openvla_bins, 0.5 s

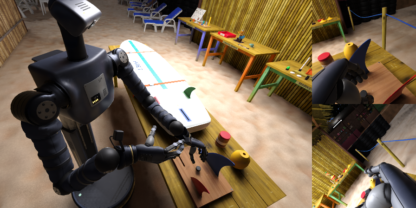R 43 116 559, 52 -43 74, 84 40 -35, 96, tips 15 -12 123, 21 106 124, 4 106 125, -13 107 122, -28 104 102. L 225 297 803, 9 97 23, -98 14 -17, 38, tips 15 -20 125, 21 -73 126, 4 -73 125, -12 -74 122, -28 -75 109. Base. Camera 895, 9 -76 -64

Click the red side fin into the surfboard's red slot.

128 128 128 128 128 128 255 128 128 128 128 128 128 128 128 128 128 128 128 128 128 128 123 167 114 128 129 127 100 128 128 128 128 128 128 128 128 128 128 128 128 128 128 128 128 128 128
